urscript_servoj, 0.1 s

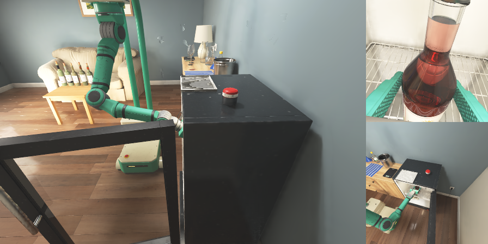R joints 18 44 -104 91 -124 24 -15, 432 544 685, 1 84 -53, 100 -1 0, 88. Camera 1239 405 1298, -86 1 -52, 2 100 -1
servoj([0.3182, 0.7758, -1.8225, 1.5893, -2.1586, 0.4143, -0.2679])
rq_move(80)

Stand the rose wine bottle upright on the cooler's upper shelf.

servoj([0.3210, 0.7745, -1.8254, 1.5894, -2.1587, 0.4128, -0.2698])
rq_move(36)
